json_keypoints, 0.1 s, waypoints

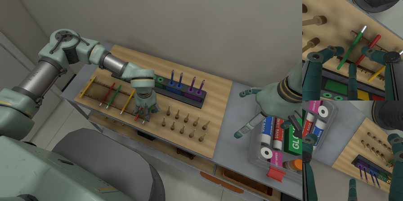R 460 -349 1092, 0 0 -100, -13 99 0, 142, tips 0 -82 147, 71 41 147, -71 41 147. L 426 16 874, 0 -1 -100, -89 45 0, 40, tips 0 28 147, 24 -14 147, -24 -14 147. Base. Camera 161 -168 1565, 40 24 -89, 45 -89 -4
{"right": {"points": [460.1, -349.2, 1211.7, 470.5, -429.3, 1091.5, 449.8, -268.6, 1091.8], "thumb": [0.0, -81.8, 146.7], "index": [70.7, 40.8, 146.7], "middle": [-70.7, 40.8, 146.7]}, "left": {"points": [426.1, 16.3, 994.4, 399.6, 29.3, 874.2, 453.1, 2.0, 874.5], "thumb": [0.0, 28.5, 147.0], "index": [24.0, -14.2, 146.7], "middle": [-24.0, -13.7, 146.8]}, "base": [0.0, 0.0, 0.000]}

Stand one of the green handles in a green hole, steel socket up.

{"right": {"points": [460.8, -349.3, 1211.8, 470.4, -429.1, 1091.4, 449.6, -268.4, 1092.2]}, "left": {"points": [425.5, 15.4, 992.8, 398.6, 28.8, 872.8, 452.1, 1.2, 872.8], "thumb": [0.0, 28.6, 147.1], "index": [24.0, -13.3, 146.8], "middle": [-23.6, -13.3, 146.8]}, "base": [0.1, 0.1, 0.000]}
